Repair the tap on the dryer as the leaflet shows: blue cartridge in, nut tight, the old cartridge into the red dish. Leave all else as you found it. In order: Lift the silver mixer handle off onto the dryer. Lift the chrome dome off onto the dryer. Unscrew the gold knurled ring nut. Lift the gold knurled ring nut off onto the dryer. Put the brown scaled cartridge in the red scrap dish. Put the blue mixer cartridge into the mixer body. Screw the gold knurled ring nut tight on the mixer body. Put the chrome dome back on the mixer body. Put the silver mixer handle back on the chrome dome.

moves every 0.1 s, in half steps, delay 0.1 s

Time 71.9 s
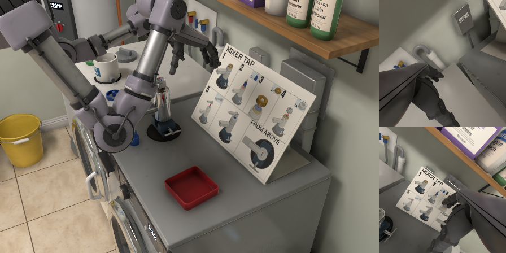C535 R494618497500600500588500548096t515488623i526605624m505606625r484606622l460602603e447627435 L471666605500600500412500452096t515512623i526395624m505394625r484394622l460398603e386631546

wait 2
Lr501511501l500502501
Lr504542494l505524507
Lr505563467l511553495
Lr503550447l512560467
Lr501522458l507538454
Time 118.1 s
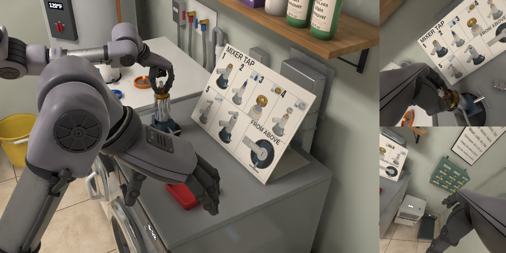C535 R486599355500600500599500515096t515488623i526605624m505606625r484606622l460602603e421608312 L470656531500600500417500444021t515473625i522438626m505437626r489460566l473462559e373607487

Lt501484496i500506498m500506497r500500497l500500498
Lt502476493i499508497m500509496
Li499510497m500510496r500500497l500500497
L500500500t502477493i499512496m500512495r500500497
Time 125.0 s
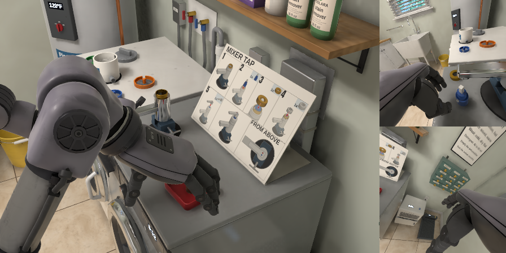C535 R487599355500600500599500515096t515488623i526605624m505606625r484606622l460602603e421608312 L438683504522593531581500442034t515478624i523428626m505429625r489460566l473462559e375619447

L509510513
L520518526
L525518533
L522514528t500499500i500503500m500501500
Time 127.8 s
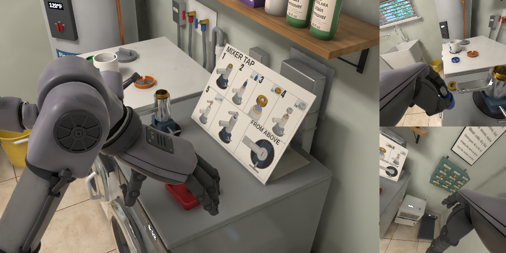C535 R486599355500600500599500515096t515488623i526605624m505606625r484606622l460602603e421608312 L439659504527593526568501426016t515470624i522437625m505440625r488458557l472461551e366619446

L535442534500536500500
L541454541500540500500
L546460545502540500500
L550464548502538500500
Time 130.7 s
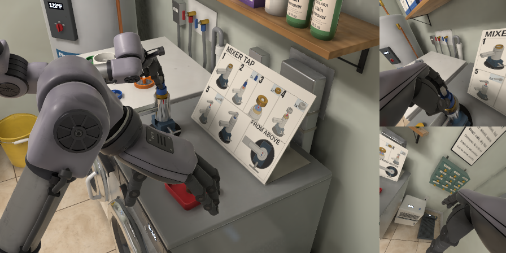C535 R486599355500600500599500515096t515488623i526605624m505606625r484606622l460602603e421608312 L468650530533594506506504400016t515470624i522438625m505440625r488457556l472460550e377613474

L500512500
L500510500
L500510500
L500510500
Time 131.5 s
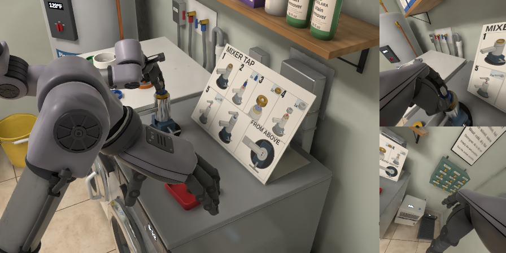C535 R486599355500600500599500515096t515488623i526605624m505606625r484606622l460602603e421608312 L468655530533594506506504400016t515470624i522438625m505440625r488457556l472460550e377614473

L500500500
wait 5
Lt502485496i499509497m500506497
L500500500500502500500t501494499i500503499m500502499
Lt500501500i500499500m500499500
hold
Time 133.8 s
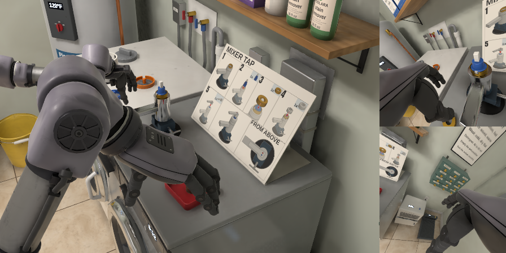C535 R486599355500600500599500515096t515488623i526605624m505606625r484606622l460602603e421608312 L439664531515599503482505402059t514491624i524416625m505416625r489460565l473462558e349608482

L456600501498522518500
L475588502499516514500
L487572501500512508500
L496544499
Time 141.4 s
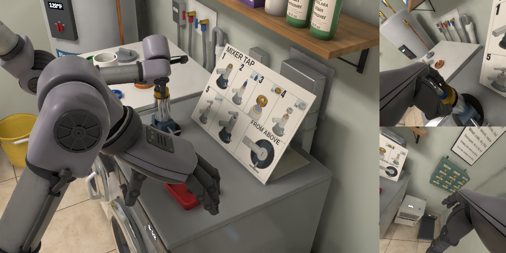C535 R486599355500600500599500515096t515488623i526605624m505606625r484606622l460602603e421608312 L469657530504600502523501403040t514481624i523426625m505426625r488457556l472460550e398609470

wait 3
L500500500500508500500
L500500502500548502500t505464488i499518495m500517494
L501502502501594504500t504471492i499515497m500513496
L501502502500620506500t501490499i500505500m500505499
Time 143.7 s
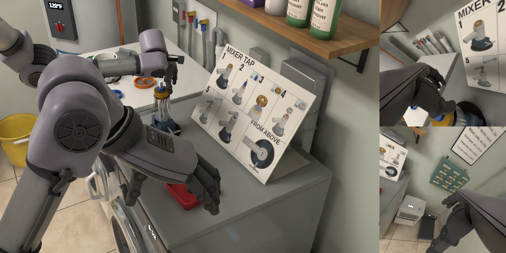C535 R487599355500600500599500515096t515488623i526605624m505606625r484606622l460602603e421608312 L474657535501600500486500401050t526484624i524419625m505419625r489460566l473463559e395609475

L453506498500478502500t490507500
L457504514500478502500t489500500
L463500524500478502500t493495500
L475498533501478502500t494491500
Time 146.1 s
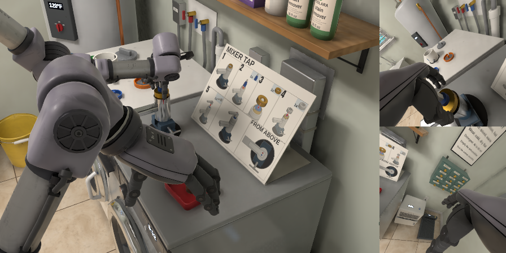C535 R487599355500600500599500515096t515488623i526605624m505606625r484606622l460602603e421608312 L467658533501600500548499412061t510496624i524419625m505419625r489460566l473463559e407604472

Lt502485500
L493500504t503484500
L481500503t504484500
L468500504t504483500
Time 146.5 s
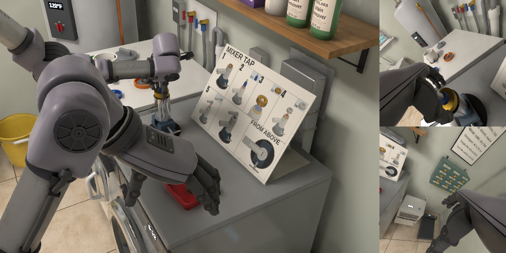C535 R487599355500600500599500515096t515488623i526605624m505606625r484606622l460602603e421608312 L467658533501600499548499412059t512494624i524419625m505419625r489460566l473463559e406605472

L462500511t504482500
L467500523t504481499
L477498533t506481499
L488498538t509483499
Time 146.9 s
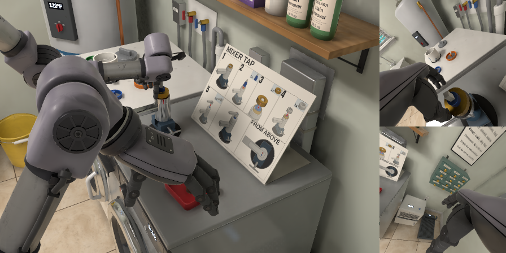C535 R486599355500600500599500515096t515488623i526605624m505606625r484606622l460602603e421608312 L460659535500600499548499412050t509485624i524419625m505419625r489460566l473463559e399607475

L504496540t510488499
L517496537t509495500
L529498526t507503501
L534500513t505508501
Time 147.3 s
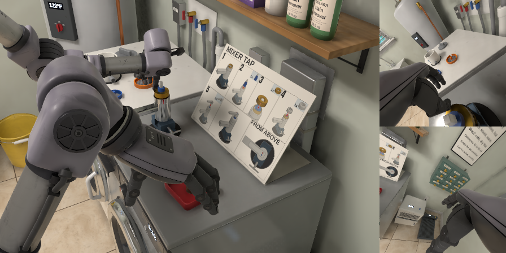C535 R486599355500600500599500515096t515488623i526605624m505606625r484606622l460602603e421608312 L461659542500600500548500412037t517472623i524419625m505419625r489460566l473463559e401605478

L537502499t502511501
L534502486t500513501
L529502474t498515501
L517504465t496516501
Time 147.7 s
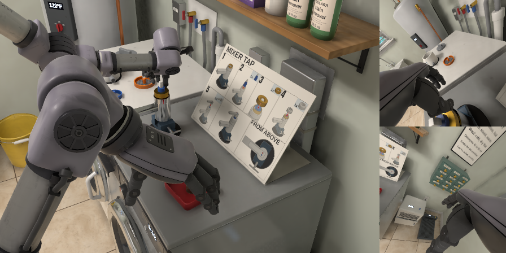C535 R487599355500600500599500515096t515488623i526605624m505606625r484606622l460602603e421608312 L468658542500600500548500412041t522475623i524419625m505419625r489460566l473463559e409601477

L506504460t494518501
L494506457t492502501i500502500m500502500
L489504454t491496500i500505500m500505500
L490502458t492499500
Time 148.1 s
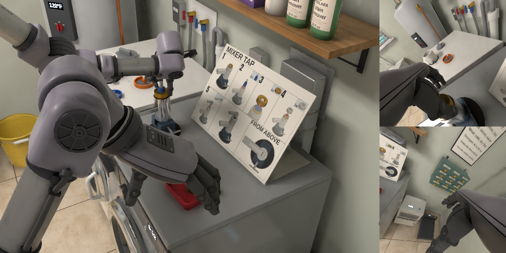C535 R487599355500600500599500515096t515488623i526605624m505606625r484606622l460602603e421608312 L470658535501600500548500413055t522490625i523420625m505420625r489460566l473463559e410602473

L492500475i500505500m500505500
Li500505500m500504500
Li500505500m500504500
Li500501500m500504500
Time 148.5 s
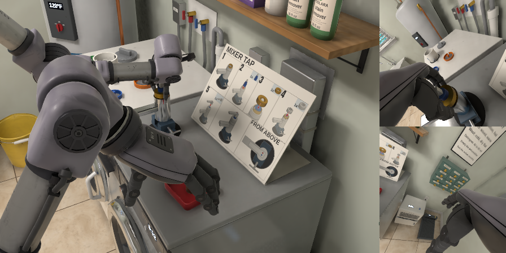C535 R486599355500600500599500515096t515488623i526605624m505606625r484606622l460602603e421608312 L468658531500600500548500412048t515489625i523426626m505426625r489460566l473463559e408604471

Lm500504501
Lt500499500i500501500m500499500
Lt500493499i500504499m500502499r500500499
Lt501481497i499510498m500508497r500500497l500499498
Lt502469493i499516496m500514495l500500497
L502500499500502500500t503462489i498521494m500518493r500500497
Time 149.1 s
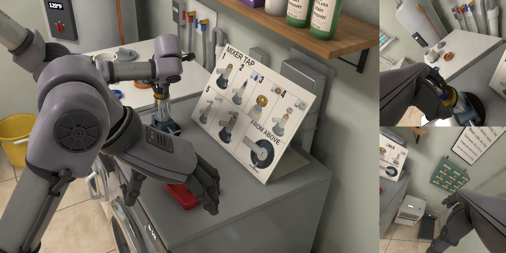C535 R486599355500600500599500515096t515488623i526605624m505606625r484606622l460602603e421608312 L468658531500600500548500412041t515484624i523427625m505429625r489460564l473462558e408604471

L502500500500538500500r500500497l500500498
L502500500500586500500t504462488i498524494m500520493l500500498
L502500500500616500500r500500497l500500498
L502500499500622500500l500500498
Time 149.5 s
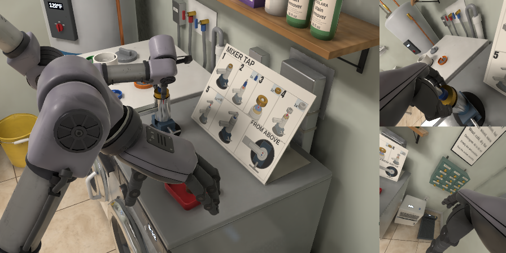C535 R486599355500600500599500515096t515488623i526605624m505606625r484606622l460602603e421608312 L469658531500600500523500403040t514483624i523428625m505429625r489460561l473462555e400608471

L503500497500600498500t505461487i498523493r500499497l500499498
L501500496499578498500
L503500497498562500500
L503500497498558500500t504462488m500520492r500499498l500499498
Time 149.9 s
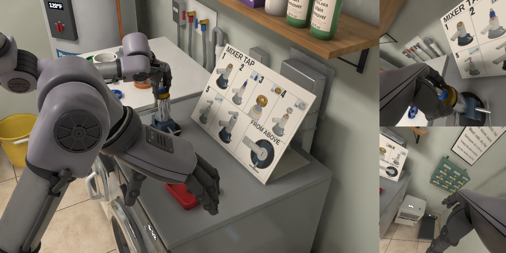C535 R486599355500600500599500515096t515488623i526605624m505606625r484606622l460602603e421608312 L469658531500600501449500414040t515483624i523428626m505429625r488459558l473462553e380611479

L501500496498560500500
L501500496499558498500
L503502495499546498500
L501502494498532500500
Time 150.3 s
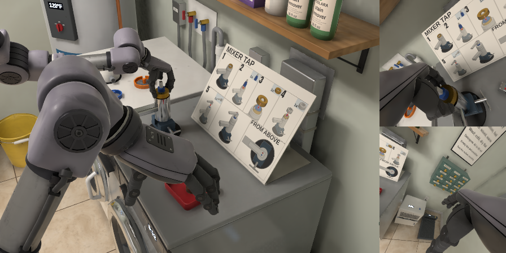C535 R486599355500600500599500515096t515488623i526605624m505606625r484606622l460602603e421608312 L469658531500600501423500437039t519483624i523428626m505430625r488458556l472461551e374609484

L500500498500486500500t497461487r500499500l500499500
L500500498500476500500
Lt495461487
hold
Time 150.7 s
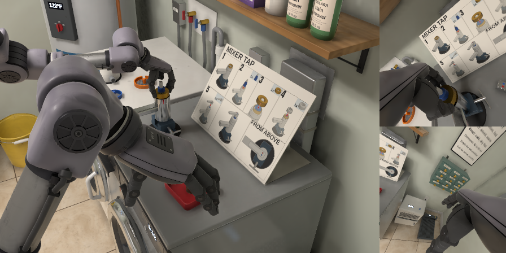C535 R487599355500600500599500515096t515488623i526605624m505606625r484606622l460602603e421608312 L469658531500600501422501437039t517483624i523428626m505430625r488457556l472460551e374609485

hold
Lt499479496i499512498m500510497
L498500500500504500500t501500500i500500501m500501500
Li500499500m500499500
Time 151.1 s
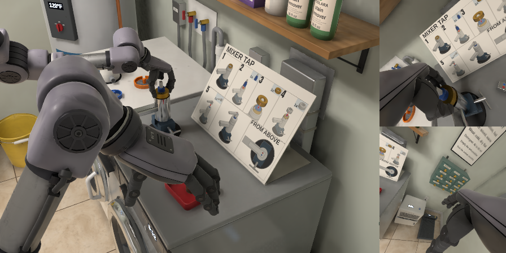C535 R486599355500600500599500515096t515488623i526605624m505606625r484606622l460602603e421608312 L469658531500600501422501437040t517484624i523428626m505429625r488457556l472460551e374609484

Lt500501500
Li500500499m500500499
L500496500t499501500i500500499m500500499
L500472500t499504500i500496500m500496500
L500444498t499502500i500496500m500494500r500502504l500501503
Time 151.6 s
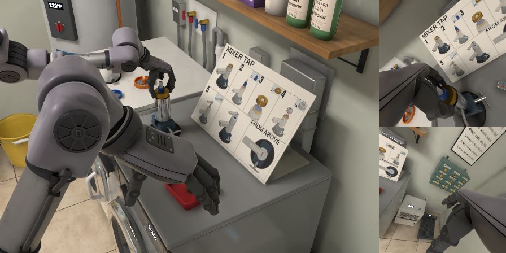C535 R486599355500600500599500515096t515488623i526605624m505606625r484606622l460602603e421608312 L469658531500600501421500438045t517486625i523425625m505427625r488457556l472460551e374608486

L499434489500506500500t499503500i501493500m500492500r500503506l501502505
L495448472498518500500t498504500i501493500m500491500r500503507l501502506
L489496439498544501500t499507500i501491500m500491500r500501506
L481542411500568502500t499505500l500500503
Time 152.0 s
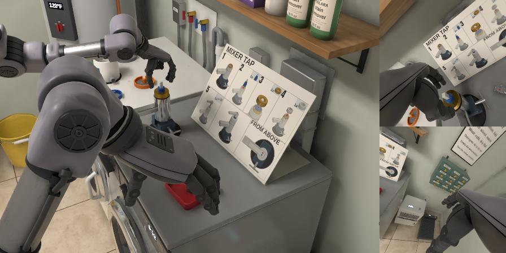C535 R487599355500600500599500515096t515488623i526605624m505606625r484606622l460602603e421608312 L469647528500600501418501443056t516490625i524418626m505418625r489460562l473462556e371606489

L480572400498584501500i500497500l500500502
L480580406498592500500r500500501
L486582418498594500500r500500501
L485590420498596500500
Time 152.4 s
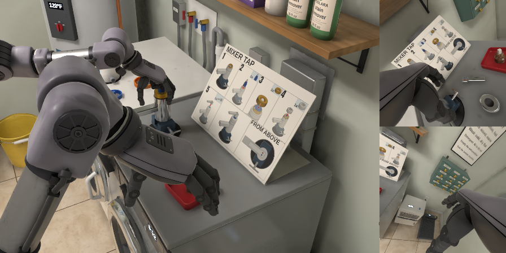C535 R487599355500600500599500515096t515488623i526605624m505606625r484606622l460602603e421608312 L465660508500600501400500502067t515495625i524412626m505412625r489460565l473462559e363609485

L487596429496592499500t500499500
L489600439496584499500
L492594457498568500500
L497578472498550500500
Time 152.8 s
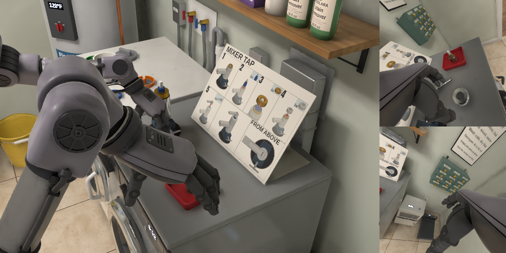C535 R486599355500600500599500515096t515488623i526605624m505606625r484606622l460602603e421608312 L462678496500600501416500554067t515494625i524412626m505412625r489460566l473462559e370611482

L497546487498526500500
L499518496500510500500
L500502500
hold
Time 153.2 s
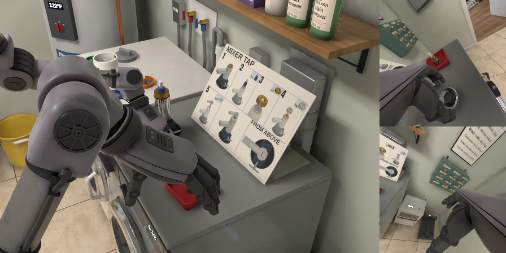C535 R486599355500600500599500515096t515488623i526605624m505606625r484606622l460602603e421608312 L461688492500600500431500573067t515494625i524412626m505412625r489460566l473462559e379611478

L500502500t500499500m500502500
L500516500t500496500i500504500m500505500
L500532498
L501538496t500496500i500504500m500505500
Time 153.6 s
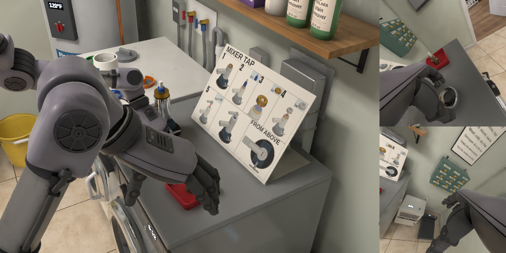C535 R486599355500600500599500515096t515488623i526605624m505606625r484606622l460602603e421608312 L462690492500600500431500572062t515492625i524414626m505416625r489460566l473462559e381611478

L500532498t500496500i500504500m500505500
L500518500t500496500i500504500m500505500
Lt499496500i500504500m500505500
Lt499496500i500505500m500505500
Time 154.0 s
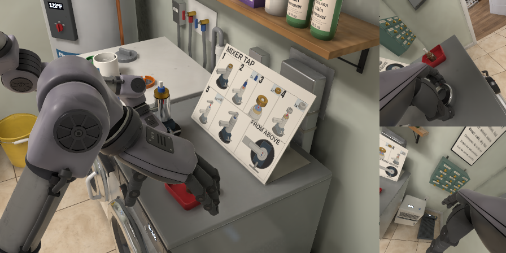C535 R487599355500600500599500515096t515488623i526605624m505606625r484606622l460602603e421608312 L462696491500600500431500572053t516488625i524419626m505421625r489460566l473462559e384611477

Lt500501500i500505500m500500499
Li499505500
Lt500499500i500501500m500501500
Lt500488499i500504499m500506499r500500499l500500499
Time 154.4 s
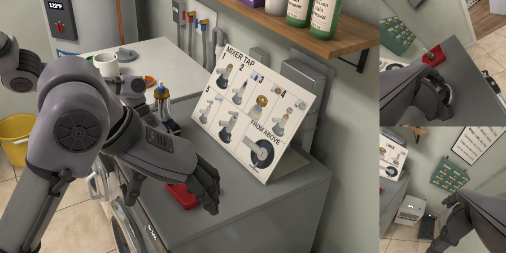C535 R486599355500600500599500515096t515488623i526605624m505606625r484606622l460602603e421608312 L462696491500600500431500572051t515489625i523424626m505422625r489460566l473462559e384611476

Lt501477497i499508498m500511498r500500497l500500497
L500496500t502472495i499512498m500513497
L500476502i499512498r500500497
L501448504500498500500t502473494i499514497m500514496r500500497l500500498
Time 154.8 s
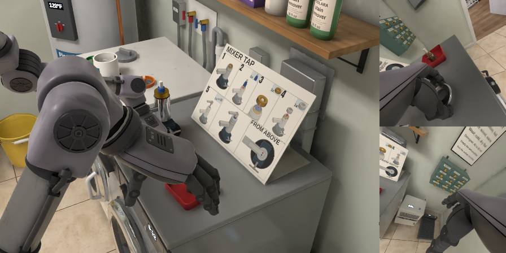C535 R486599355500600500599500515096t515488623i526605624m505606625r484606622l460602603e421608312 L462694491500600500431500572047t515486624i523424625m505423625r489460563l473462556e383611477

L503420513500494500500m500515496l500500498
L505402520500494502500r500500497l500500498
L506392533500494502500l500499498
L510392544498494500500m500514496r500499497l500499498
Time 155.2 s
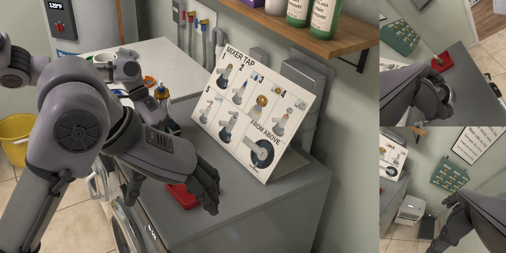C535 R486599355500600500599500515096t515488623i526605624m505606625r484606622l460602603e421608312 L463676495500600501428499570047t514486624i523425625m505423625r489460559l473462554e375609484

L511394554498494500500
L511396561498494500500t503473494r500499498l500499498
L514400567500492500500
L514406574500492500500
